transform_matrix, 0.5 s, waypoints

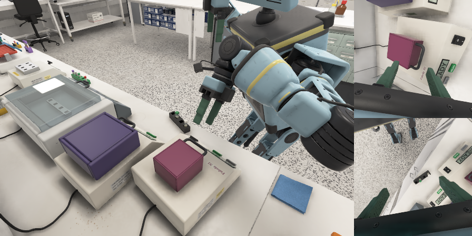R 295 48 391, 0 0 -100, 0 100 0, 110. L 390 346 235, 44 33 -83, -66 -50 -55, 60. Camera 513 783 612, -8 -77 -63, -99 12 -2
right matrix: -1.000 0.000 0.000 0.295 0.000 1.000 0.000 0.048 0.000 0.000 -1.000 0.391; gripper: 0.110
left matrix: 0.605 -0.663 0.442 0.390 -0.796 -0.504 0.334 0.346 0.002 -0.554 -0.833 0.235; gripper: 0.060

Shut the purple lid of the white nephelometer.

right matrix: -1.000 0.000 0.000 0.295 0.000 1.000 0.000 0.048 0.000 0.000 -1.000 0.392
left matrix: 0.608 -0.663 0.436 0.389 -0.794 -0.508 0.334 0.345 0.000 -0.549 -0.836 0.250
